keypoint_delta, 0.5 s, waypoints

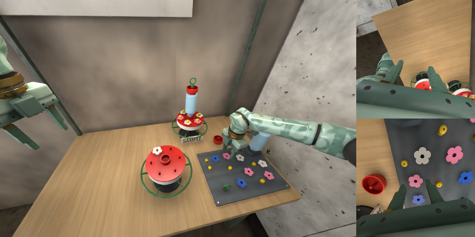R 252 498 367, 0 100 -1, 31 -1 -95, 48. L -339 224 219, 0 100 1, 31 -1 95, 60. Base. Head 0 38. Camera 541, 0 61 79, 100 0 0

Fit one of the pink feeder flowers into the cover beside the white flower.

R499528499 B500500500 E499500
